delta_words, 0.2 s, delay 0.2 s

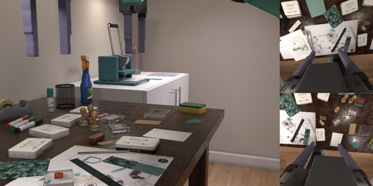R -12 24 891, 0 100 0, 37 0 93, 80. L -156 14 563, 0 100 0, 37 0 93, 80. Camera 288, 0 16 99, 100 0 0

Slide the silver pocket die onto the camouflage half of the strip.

R right 0 L right 6 down 49 away 41 tipaway 0 close 37
